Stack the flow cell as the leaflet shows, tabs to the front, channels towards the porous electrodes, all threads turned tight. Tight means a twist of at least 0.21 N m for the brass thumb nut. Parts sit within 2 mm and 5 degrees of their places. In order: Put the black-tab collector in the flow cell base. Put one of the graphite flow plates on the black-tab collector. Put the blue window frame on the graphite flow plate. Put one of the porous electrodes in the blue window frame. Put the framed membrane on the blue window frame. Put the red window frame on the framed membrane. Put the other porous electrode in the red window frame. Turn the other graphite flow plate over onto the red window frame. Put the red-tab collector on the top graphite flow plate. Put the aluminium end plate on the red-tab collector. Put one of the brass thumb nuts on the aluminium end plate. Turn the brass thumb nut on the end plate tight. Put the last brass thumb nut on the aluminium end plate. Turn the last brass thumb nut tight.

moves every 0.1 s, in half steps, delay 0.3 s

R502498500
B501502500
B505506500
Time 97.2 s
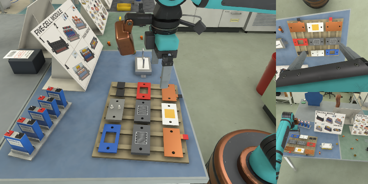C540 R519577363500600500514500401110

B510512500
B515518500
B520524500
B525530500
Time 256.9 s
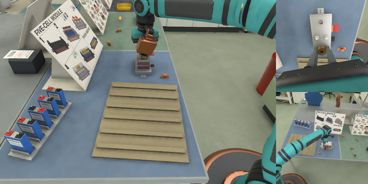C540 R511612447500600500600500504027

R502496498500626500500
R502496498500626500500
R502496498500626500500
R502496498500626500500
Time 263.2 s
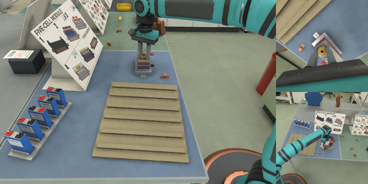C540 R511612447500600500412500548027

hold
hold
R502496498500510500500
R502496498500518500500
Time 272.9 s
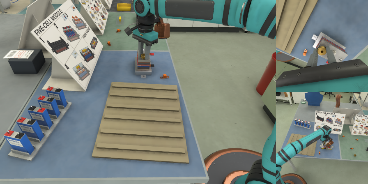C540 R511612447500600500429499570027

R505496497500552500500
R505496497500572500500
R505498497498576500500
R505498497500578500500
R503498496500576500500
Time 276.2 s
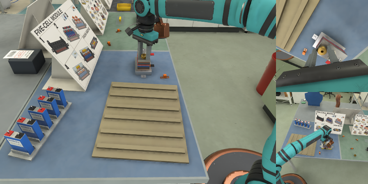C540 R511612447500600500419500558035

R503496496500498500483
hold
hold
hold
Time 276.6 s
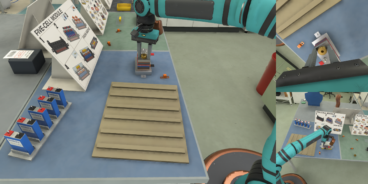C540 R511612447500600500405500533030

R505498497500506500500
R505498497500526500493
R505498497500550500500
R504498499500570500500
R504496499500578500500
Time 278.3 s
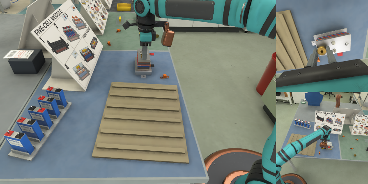C540 R511612447500600501509499600028

hold
hold
R502498498500500500510
hold
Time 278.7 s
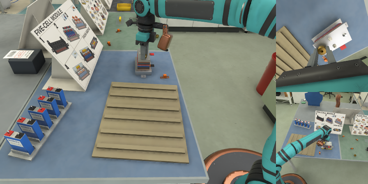C540 R511612447500600500536500593026

hold
R502496498
R502496498500494500500
R502496498500456500500
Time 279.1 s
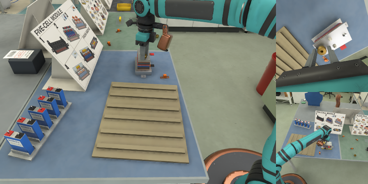C540 R511612447500600500536500593036

R500496498500420500500
R500496498500424500500
hold
R502498498
R502498498502500502478
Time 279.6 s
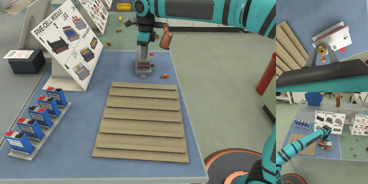C540 R511612447500600500507500600036

hold
hold
R502496498500500500500
hold
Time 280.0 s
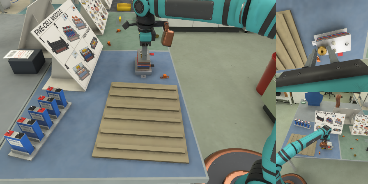C540 R511612447500600500497499600028

R502496498500506500500
R502496498500512500500
R502496498500518500500
R502496498500518500500
R502496498500518500500
R502496498500518500500
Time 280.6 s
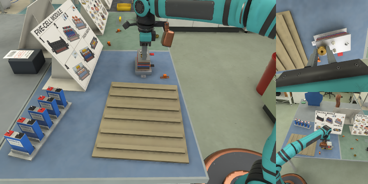C540 R511612447500600500500500600027

hold
hold
R502496498500502500500
hold
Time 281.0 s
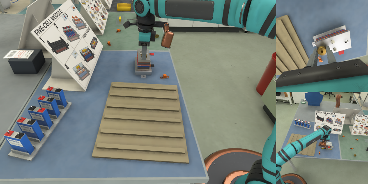C540 R511612447500600500511500599027

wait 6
R502494498500512500500
R502494498500524500500
R502494498500534500500
R502496498500536500500
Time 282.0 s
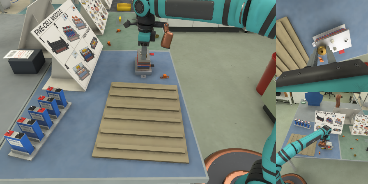C540 R511612447500600500514500599027

R502496498500536500500
R502496498500532500500
R502496498500522500500
hold
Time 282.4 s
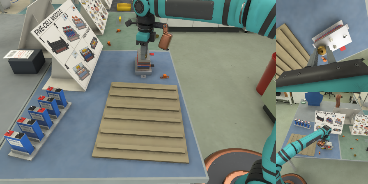C540 R511612447501600500534500594026

hold
hold
R502496498502502502515
hold
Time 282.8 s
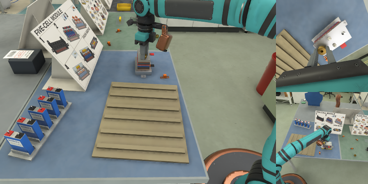C540 R511612447501600500542500591025

hold
R502496498500502500500
hold
hold
R502498498
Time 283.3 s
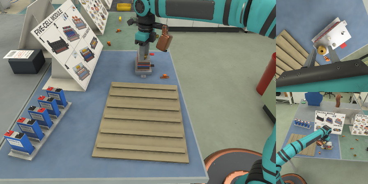C540 R511612447500600500543500590040

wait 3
R502476498500494500500
R502456502500488500500
R503436519500476500500
R503430539500468500503
R502434565500460500500
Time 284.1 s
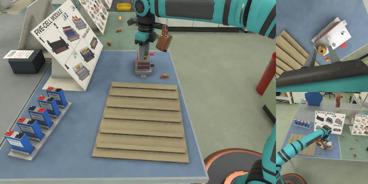C540 R511611447500600500543500590040

R503442582500458500500
R506460595500456498500
R511474600500454498500
R519490605500454498500
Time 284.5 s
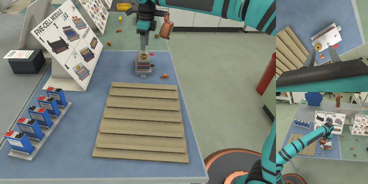C540 R511600453500600500526500596043

R523504606500454500503
R528518609502454500500
R532530612502454500500
R535540615502454500500
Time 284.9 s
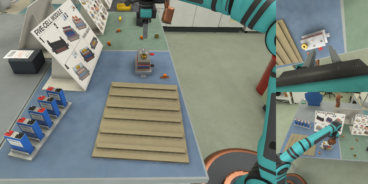C540 R513595473501600500495500600043

R537544615502454500500
R539546615502454498500
R539542615502454498500
R537538615502454500500
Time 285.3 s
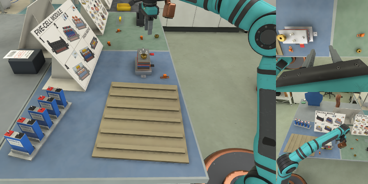C540 R518600493501600500467500595046

R539534613502454500500
R538528611502454500500
R538524611500454500500
R538520611500454502500
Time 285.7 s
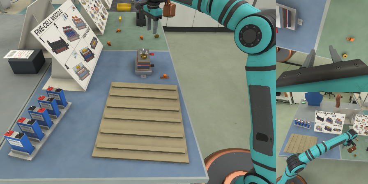C540 R524608513501600500442500581046

R538518609500456502500
R536518600500458502500
R530522587500464500500
R521530559500474500500
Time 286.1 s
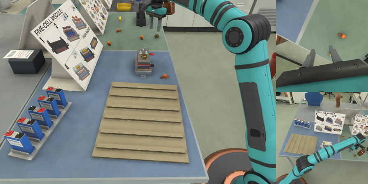C540 R531613533500600500421500562046

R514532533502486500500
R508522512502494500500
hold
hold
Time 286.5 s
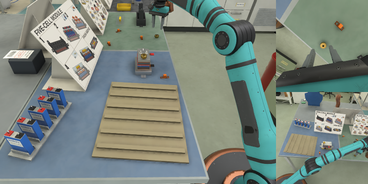C540 R535618548500600499410500544046

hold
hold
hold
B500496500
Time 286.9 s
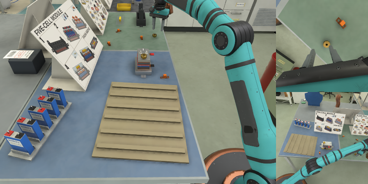C540 R536620549500600500410500543046

B498485500
B496470500
B495460500
B495460500
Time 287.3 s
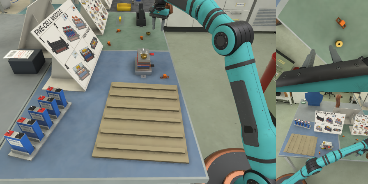C540 R536620549500600500410500543046

B496469500
hold
hold
hold
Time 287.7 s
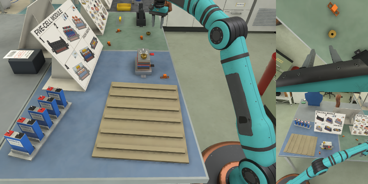C540 R535621563500600500410500543046

hold
hold
hold
hold
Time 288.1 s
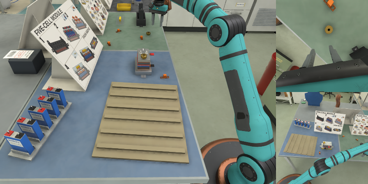C540 R535620566500600500410500543046

R501494496500494500500
R497492495500486500500
R493488495500474500500
R491486492500466500500
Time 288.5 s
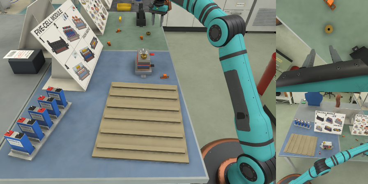C540 R535620566500600500410500543046

R491484492500460500500
R490482490500458500500
R488482490500456500500
R488484490500456500500
